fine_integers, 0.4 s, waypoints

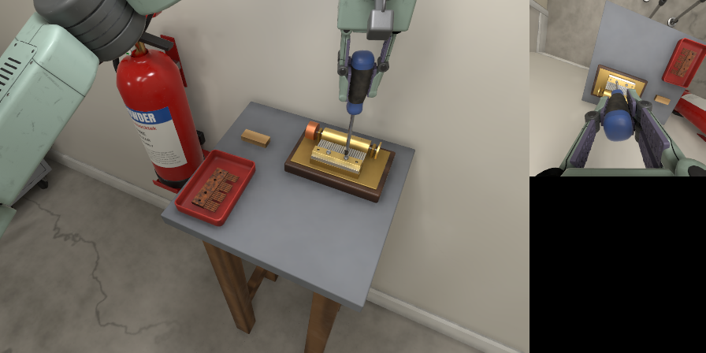R 549 -489 226, 0 0 -100, 8 100 0, 28. Base. Camera 116 -397 547, 62 8 -78, 7 -100 -5
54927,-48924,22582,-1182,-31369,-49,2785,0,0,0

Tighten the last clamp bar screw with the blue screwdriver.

54680,-48952,22556,13938,-28124,-64,0,3,-1,-1
